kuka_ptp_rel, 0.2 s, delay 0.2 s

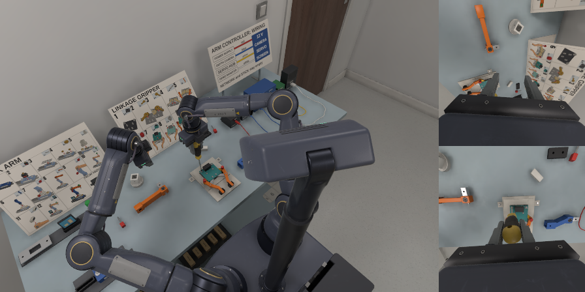R joints 5 35 39 82 141 -82 38, 497 -111 192, 2 0 -100, 4 -100 0, 33. L joints 24 63 100 82 96 -96 134, 551 77 255, 34 -27 -90, 91 -16 39, 55. Torso joints 498. Base. Camera -112 228 1007, 52 -39 -76, -66 -75 -6

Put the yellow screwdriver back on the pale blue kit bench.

R: GRIP(0.1)
